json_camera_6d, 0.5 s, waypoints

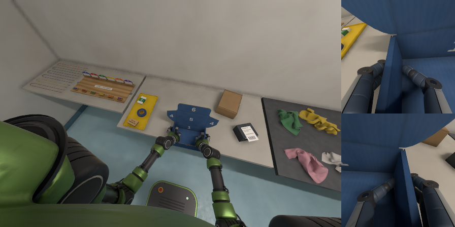R 252 171 940, 35 -28 89, 93 3 -36, 5, tips 0 -11 145, 12 13 146, -12 8 146. L 24 129 969, 1 -34 94, 94 33 11, 13, tips 0 16 145, 12 -14 147, -12 -14 146. Base. Head 15 55. Camera 1698, 0 -57 -82
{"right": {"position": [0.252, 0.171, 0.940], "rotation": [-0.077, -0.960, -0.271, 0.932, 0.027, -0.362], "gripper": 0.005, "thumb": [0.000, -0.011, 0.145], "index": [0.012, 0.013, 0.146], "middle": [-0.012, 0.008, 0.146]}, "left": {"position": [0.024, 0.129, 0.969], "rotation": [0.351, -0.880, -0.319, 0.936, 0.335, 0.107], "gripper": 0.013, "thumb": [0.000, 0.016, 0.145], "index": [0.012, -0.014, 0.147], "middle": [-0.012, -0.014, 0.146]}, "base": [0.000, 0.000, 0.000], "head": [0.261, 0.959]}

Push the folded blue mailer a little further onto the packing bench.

{"right": {"position": [0.266, 0.127, 0.972], "rotation": [-0.073, -0.955, -0.286, 0.929, 0.039, -0.368], "gripper": 0.000, "thumb": [0.000, -0.001, 0.142], "index": [0.012, 0.001, 0.141], "middle": [-0.012, -0.003, 0.141]}, "left": {"position": [0.041, 0.080, 1.005], "rotation": [0.364, -0.866, -0.343, 0.930, 0.359, 0.082], "gripper": 0.011, "thumb": [0.000, 0.017, 0.145], "index": [0.012, -0.014, 0.146], "middle": [-0.012, -0.008, 0.146]}, "base": [0.000, 0.000, 0.000], "head": [0.264, 0.960]}
